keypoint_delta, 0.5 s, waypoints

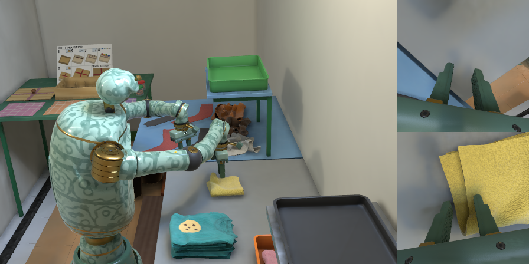R 54 981 1799, 2 100 -1, 14 -1 -99, 31. L -102 930 1913, 7 100 0, -83 6 -56, 27. Base. Camera 1027, -2 40 92, 100 5 0

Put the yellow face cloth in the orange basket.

R500455495498495522499504512 L500500500 B500500500
